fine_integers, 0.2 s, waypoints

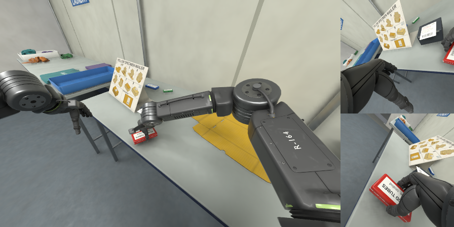R 548 50 822, 0 -1 -100, 92 40 -1, 52, tips 13 10 104, 17 76 107, 3 73 105, -11 73 102, -23 73 91. L 526 262 944, 0 0 -100, -100 0 0, 81, tips 13 10 103, 18 -89 104, 3 -90 105, -11 -90 102, -24 -88 86. Base. Head -9 36. Camera 141 -11 1235, 80 -12 -59, -15 -99 0
54850,5000,82225,-17216,-26269,117,5193,1336,1022,10436,1741,7638,10719,302,7313,10537,-1064,7315,10228,-2322,7303,9138,52564,26242,94400,22202,-22191,-15,8060,1269,1037,10330,1771,-8906,10424,335,-8956,10524,-1052,-9010,10210,-2365,-8790,8572,0,0,0,-1513,6266

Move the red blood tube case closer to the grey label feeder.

54941,5270,82074,-17233,-26277,14,3696,1174,2621,10180,1743,7469,10775,383,6131,10380,-1049,7132,10224,-2325,7363,9135,52543,26200,94413,22208,-22204,-12,8060,1269,1037,10330,1771,-8906,10425,335,-8956,10524,-1052,-9010,10211,-2365,-8790,8572,1,1,1,-1513,6266
